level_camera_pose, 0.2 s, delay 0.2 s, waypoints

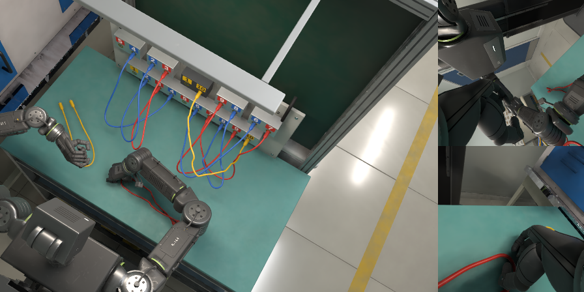R -153 1712 520, 12 99 -6, -99 12 -5, 13, tips 14 21 90, 14 57 90, 5 37 62, -8 34 55, -18 33 50. L -232 1455 533, 91 41 8, -9 0 100, 14, tips 14 -21 90, 14 -58 91, 5 -37 62, -8 -34 56, -18 -33 50. Base. Camera 1710, 12 92 37, 99 -13 0
R462928380512599494401512495013t500500500i500500500m500500500r500500500l500500500 L442864383591541508491500600014t500500500i500500500m500500500r500500500l500500500 B500500500

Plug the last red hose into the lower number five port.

R462929380512599493401512496007t500505500i500497502m500500499r500500499 L442864383591541508491500600015r500500501l501500499
